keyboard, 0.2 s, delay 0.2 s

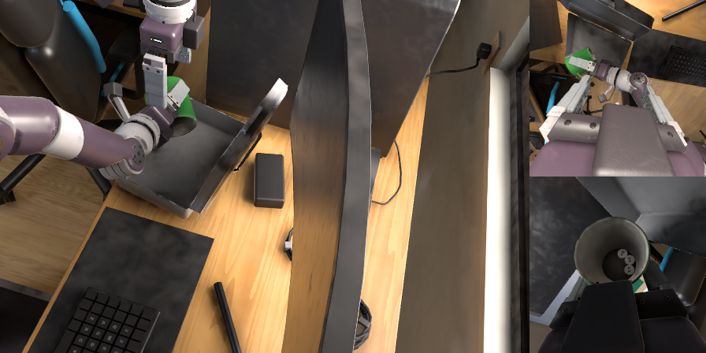R -90 821 780, 24 31 92, -66 75 -9, 78. L -68 614 634, 0 100 0, -26 0 -97, 94. Camera 1695, 10 80 59, 99 -13 0

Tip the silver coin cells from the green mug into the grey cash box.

R> d8 s1 i4 e3 j6 x10
